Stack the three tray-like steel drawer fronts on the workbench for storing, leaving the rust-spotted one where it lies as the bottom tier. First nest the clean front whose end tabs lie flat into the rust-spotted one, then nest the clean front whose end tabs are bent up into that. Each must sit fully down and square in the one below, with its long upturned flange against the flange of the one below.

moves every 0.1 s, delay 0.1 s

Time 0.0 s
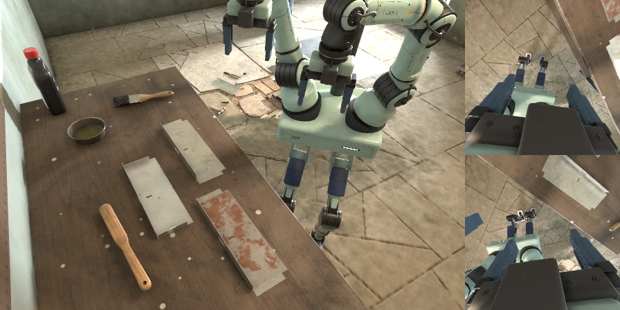C545 R513601438500600500405500531094e534575502 L559622412500600500405500531094e624580445

hold
R500497500 L500497500
R500489499e498491500 L500489499e501489498
R500479499e497480500 L499479498e501478497
R499469498499500500500e497470500 L499469497499500500500e502467495
R499464497e497466499 L499464496e503462494
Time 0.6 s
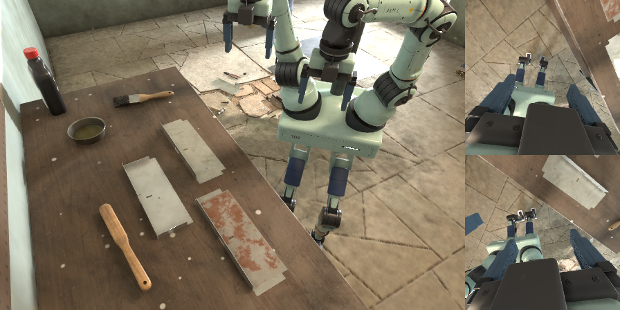C545 R513598439500600500405500531094e533573502 L559619412500600500405500531094e624578445

R499466497e498466500 L499466497e505461493
R500468499e499466501 L500468500e506460493
R500474501e501467504 L500474501e508460492
R500483501501500500500e501472506 L501483502501500500500e509465492
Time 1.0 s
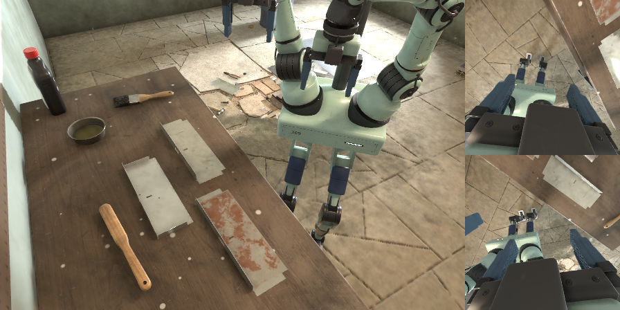C545 R513587438500600499405500531094e532563502 L559608412500600499405500531094e625566443

R500493502 L501493502
hold
hold
hold
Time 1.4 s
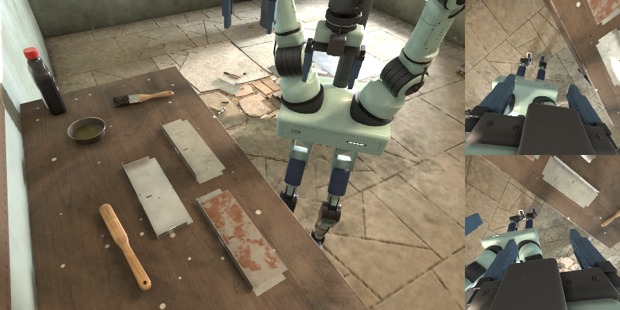C545 R513583437500600500405500531094e533555504 L559604411500600500405500531094e627557440

hold
hold
hold
R493509498499497500496
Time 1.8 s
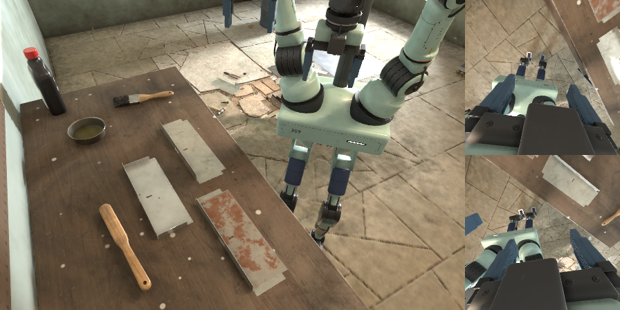C545 R513583439500600500405500531094e533556504 L559604413500600500405500531094e628558441

R487520499497494500489
R476534498495490499500
R468545496494487499493
R462552496493485499500
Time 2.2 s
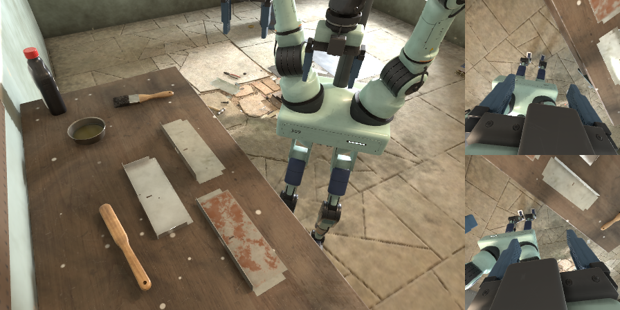C545 R510588438500600498404501526083e533556505 L559604412500600500405500531094e627557441

R460556496493483499494
R460557497492483500500
R460558496492482500493
R460558496492483500500
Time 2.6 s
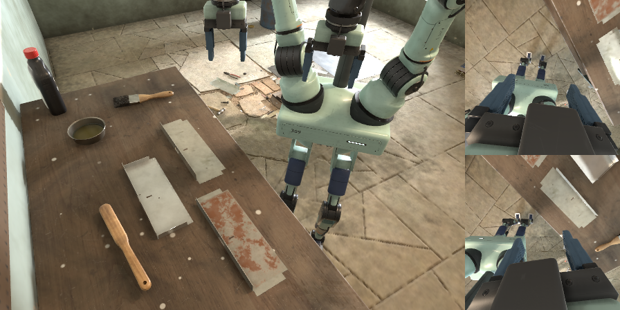C545 R498604437503600491401503509070e533556507 L559604412500600500405500531094e627557441

R460558496492483499493
R459557496492483499500
R459557496492483500492
R459557496492483500500
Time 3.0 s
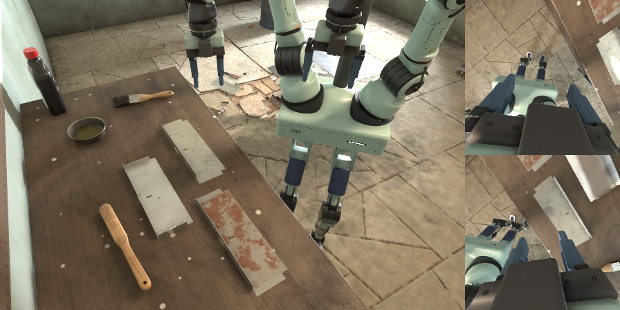C545 R486623436506598484401505491056e529557504 L559604412500600500405500531094e628557441

R460558496492483500493
R460558496493483500500
R460558496493483500494
R460556497493483500500
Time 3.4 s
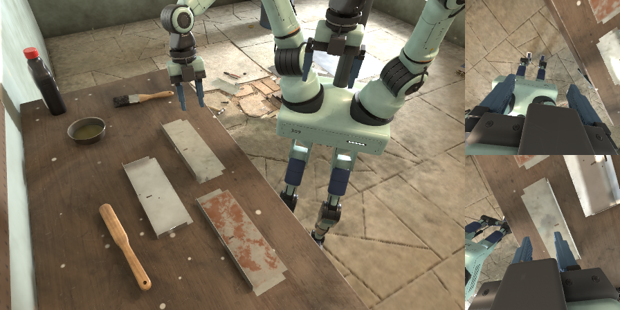C545 R474640435511597477404504472041e521559494 L559604412500600500405500531094e628557441

R462554497492483500497
R468546497493486500500
R475537498494489500500
R484523499
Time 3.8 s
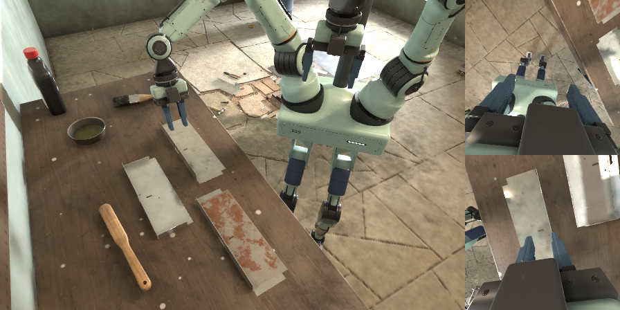C545 R462657434516595472411502455032e511567482 L559604412500600500405500531094e628557441

hold
hold
hold
hold
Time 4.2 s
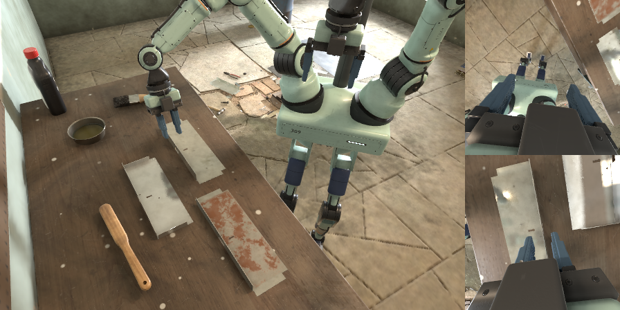C545 R458663434517594470413500450032e506571479 L559604412500600500405500531094e627557441

R502509497500499500494
R503517495500500500490
R505525493
R505527492
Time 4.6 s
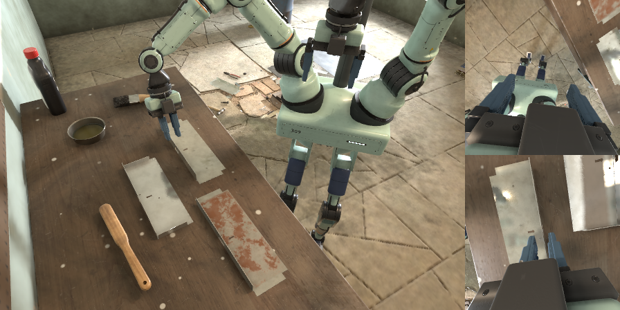C545 R458666433517594470413500450022e506571479 L559604412500600500405500531094e627557441

R505525492
R504521493
R503514496
hold
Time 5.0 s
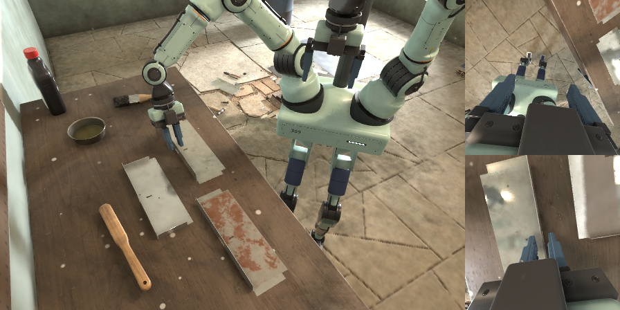C545 R460673431517594470413500450022e504574476 L559604412500600500405500531094e627557441

hold
hold
hold
R500500500500500500478
hold
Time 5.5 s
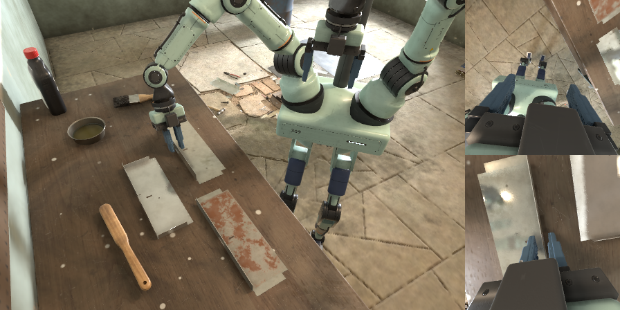C545 R460675430517594470413500450022e503574475 L559604412500600500405500531094e627557441

hold
hold
R500493500
R500481500
R503468494
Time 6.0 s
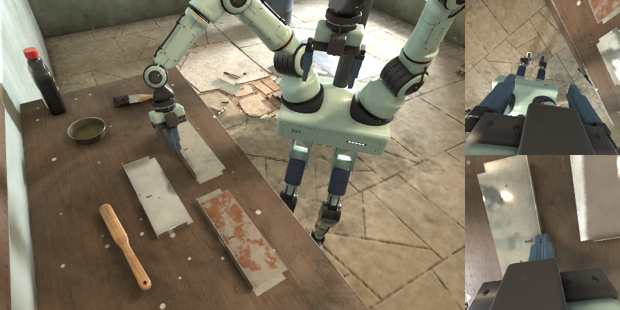C545 R460675430517594470413500450001e503574475 L559604412500600500405500531094e627557441

R508460483
R517464468
R526476452
R533488441
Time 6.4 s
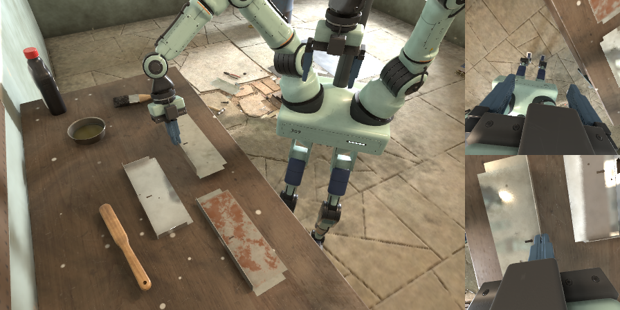C545 R462665427517594470413500450001e507571477 L559604412500600500405500531094e627557441

R536496435
R538499433
R537499432
R538499432
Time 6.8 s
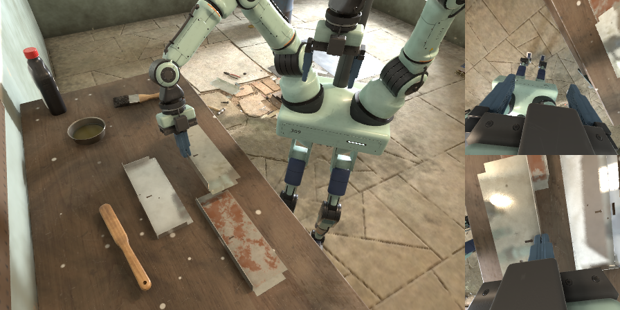C545 R472662408517594470413500450001e509571471 L559604412500600500405500531094e627557441

R538499432
R538499433
R537499433
R537499433
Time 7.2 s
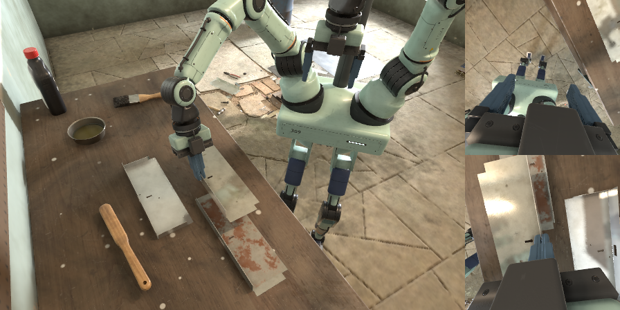C545 R483662386517594470413500450001e512575459 L559604412500600500405500531094e627557441

R538499432
R537503435
R534509439
R527518453
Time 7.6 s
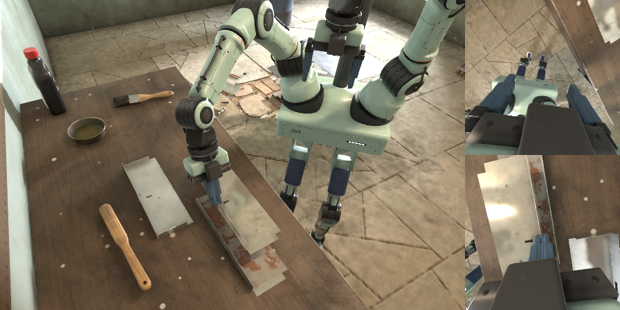C545 R494662365517594470413500450001e516582446 L559604412500600500405500531094e627557441

R517526470
R508526486
R502518496
hold
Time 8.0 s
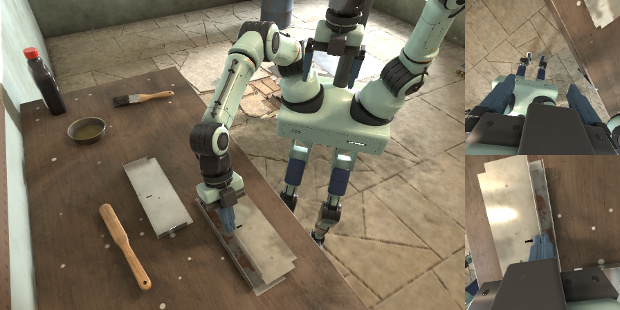C545 R501669353517594470413500450001e519591436 L559604412500600500405500531094e627557441

hold
hold
hold
R500504501
R499508501
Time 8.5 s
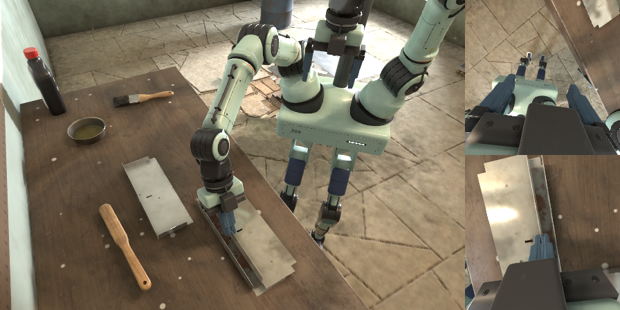C545 R500671353517594470413500450001e519592436 L559604412500600500405500531094e627557441

R500511501
R500510500
hold
R500503500
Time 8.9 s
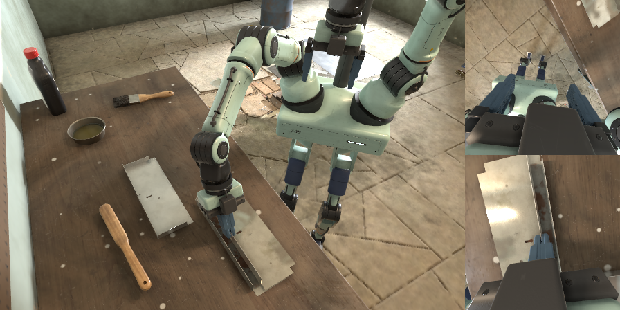C545 R500674353517594470413500450001e518593435 L559604412500600500405500531094e627557441

hold
hold
hold
R500501500500500500512
hold
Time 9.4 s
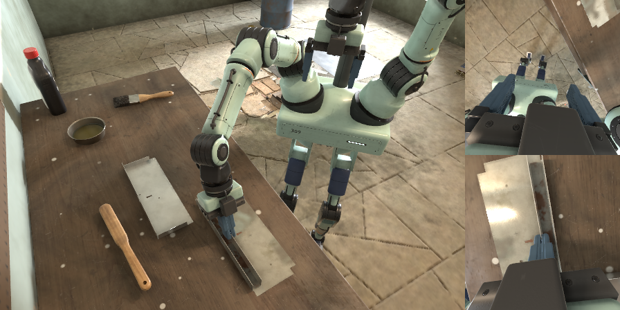C545 R500675353517594470413500450001e518593435 L559604412500600500405500531094e627557441

hold
hold
R500498500
R500486500
R499474500
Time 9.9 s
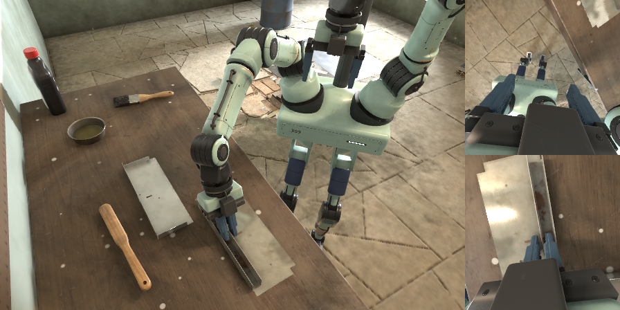C545 R500675353517594470413500450013e518593435 L559604412500600500405500531094e627557441

R497473498
R493482496
R488493493
R485499491501500500540
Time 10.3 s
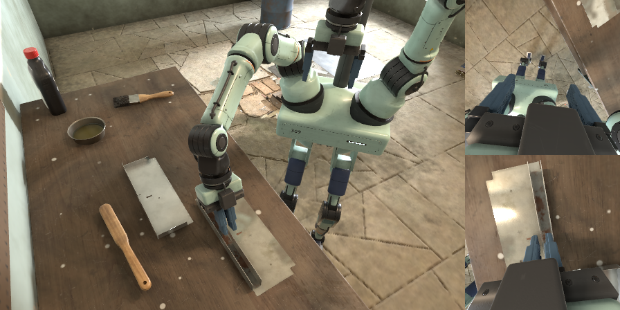C545 R499668352517594470413500450013e519591436 L559604412500600500405500531094e627557441

R488500492500500500540
R493500495500500500525
hold
hold
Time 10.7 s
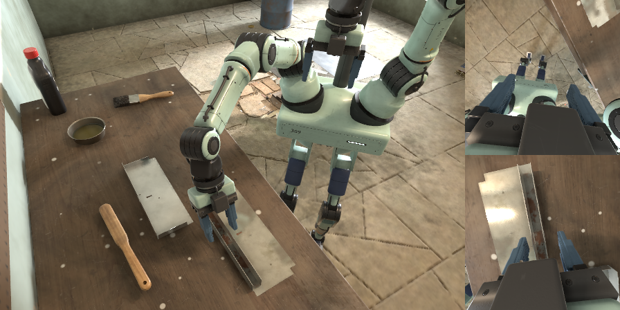C545 R496667350517594470413500450058e517596434 L559604412500600500405500531094e627557441

hold
R500502500
R500508500
R500515500
R500519500
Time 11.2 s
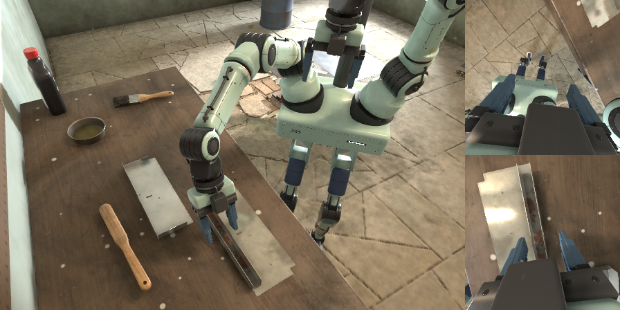C545 R496668350517594470413500450058e517596434 L559604412500600500405500531094e627557441

R500519500
R500514500
R500509500
hold
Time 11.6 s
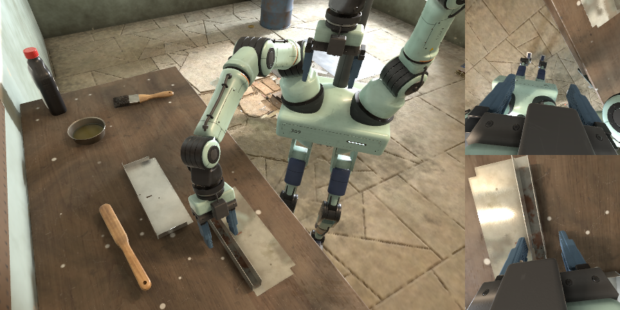C545 R496674350517594470413500450058e517598433 L559604412500600500405500531094e627557441

hold
hold
R500500500500500500460
R500500500500500500460
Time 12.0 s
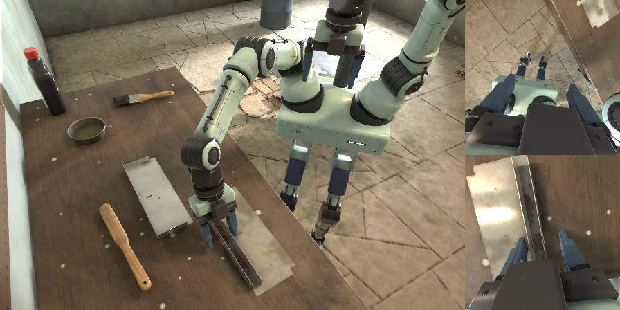C545 R496675350517594470413500450058e517599433 L559604412500600500405500531094e627557441

R500500500500500500460
R499500500500500500480
hold
hold
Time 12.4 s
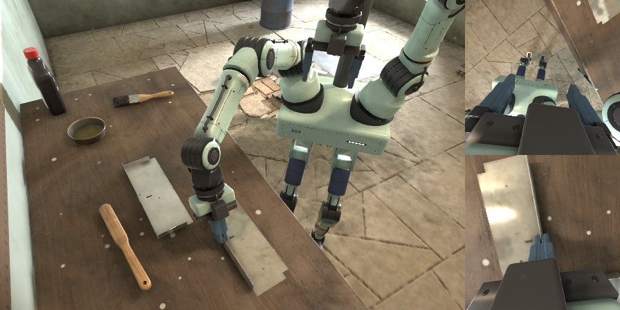C545 R496675350517594470413500450002e517599433 L559604412500600500405500531094e627557441

hold
hold
R500500500500500500516
hold
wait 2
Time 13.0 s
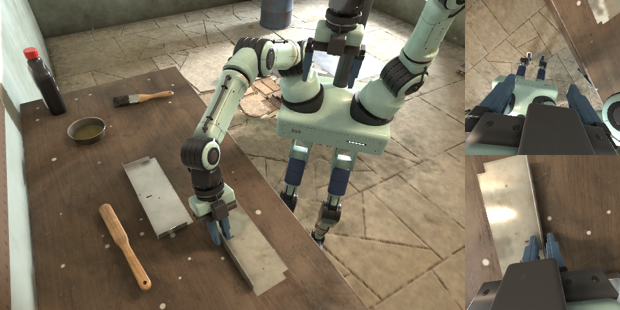C545 R496675350517594470413500450018e517599433 L559604412500600500405500531094e627557441

R499494502
R497484505
R490473511e501484510
R481467518499500501500
R468470525499500502504
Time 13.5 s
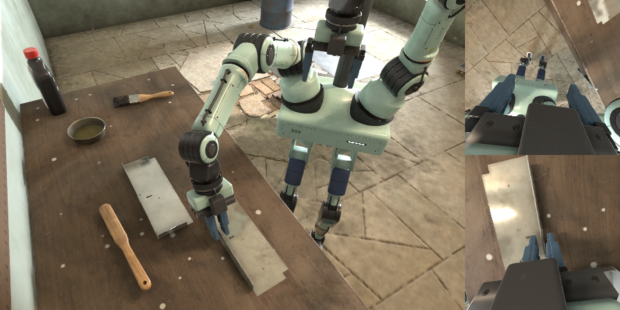C545 R494670352517594470413500450018e517597434 L559604412500600500405500531094e627557441

R455480531498500503500
R445491535498500504500
R440498536497500505500
R439500536497500505505
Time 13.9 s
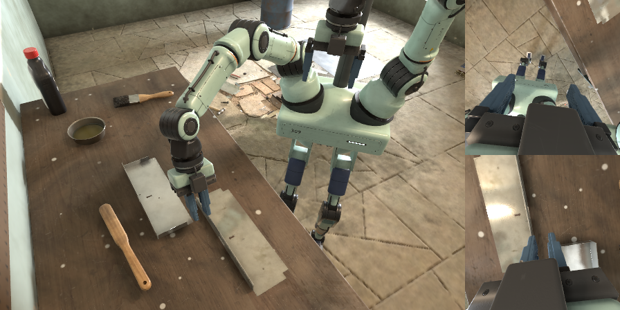C545 R481663362514594468413496450022e513591441 L559604412500600500405500531094e627558441

R439501536497500505500
R438501537498500505500
R438501537498500505500
R439500536497500505504
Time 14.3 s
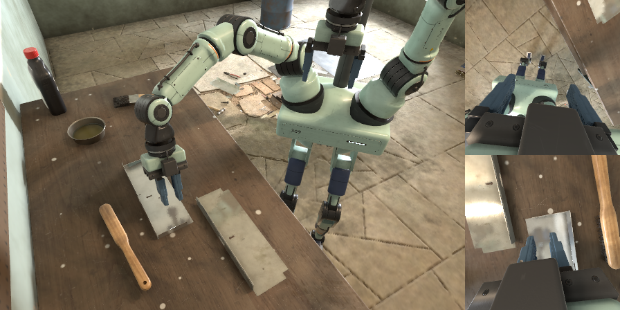C545 R462664373509593466414490450027e506591447 L559604412500600500405500531094e627558441

R441500535497500505500
R447500532497500504500
R455501527498500503500
R468501519499500502500
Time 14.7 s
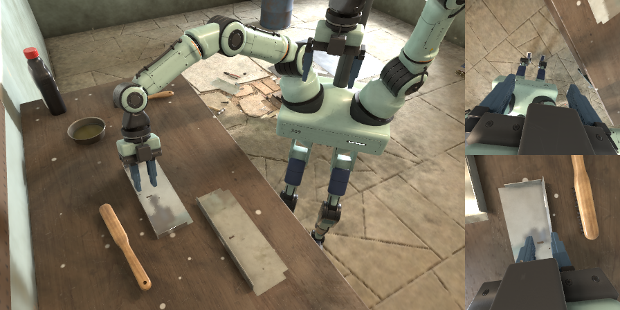C545 R445664384505593463414485451031e498594453 L559604412500600500405500531094e627558441

R482501511
hold
hold
hold
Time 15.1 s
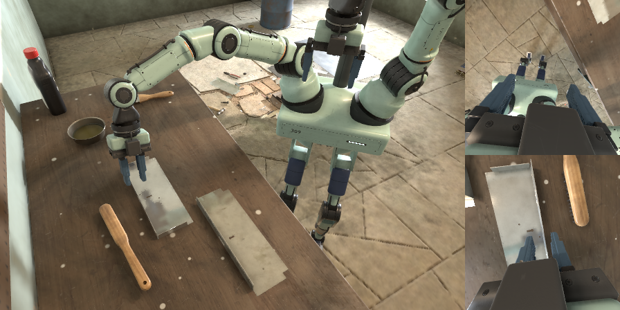C545 R438664388503593462415483451031e495597455 L559604412500600500405500531094e627558441

hold
R500508496500500500492
R501517493500500500487
R501525490
R501527489
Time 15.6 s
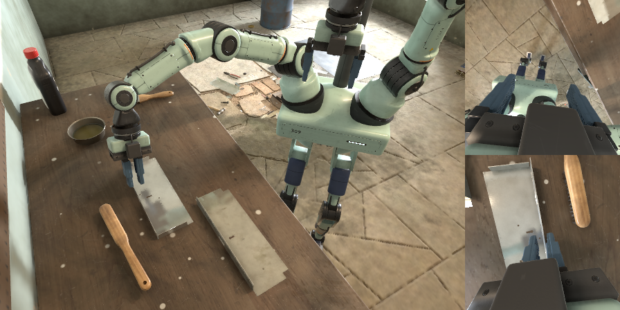C545 R439667387503593462415483451018e495598454 L559604412500600500405500531094e627558441

R500525490
R501521491
R501515494
hold
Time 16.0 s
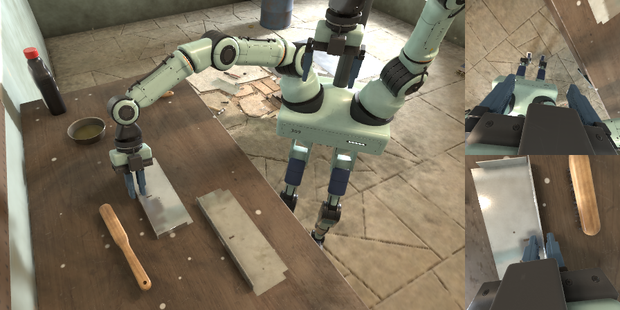C545 R439674384504593463415483451018e494603452 L559604412500600500405500531094e627558441

hold
hold
hold
R500500500500500500482
hold
